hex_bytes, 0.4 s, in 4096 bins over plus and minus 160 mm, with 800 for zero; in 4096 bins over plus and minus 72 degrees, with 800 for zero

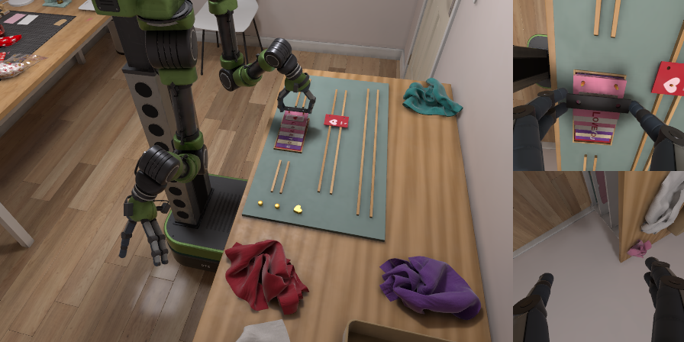R -319 825 471, -2 65 -76, 83 -41 -37, 126, tips 0 -75 146, 12 74 147, -12 74 147. L 114 898 1122, 0 100 0, 97 0 -23, 85, tips 0 52 145, 12 -51 146, -12 -51 146. Base. Camera 985, -3 74 67, 100 4 0

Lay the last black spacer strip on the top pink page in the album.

80080080080080080000080080080080080080080080080080F8078168008008006FE800800800800800800800800800800800800
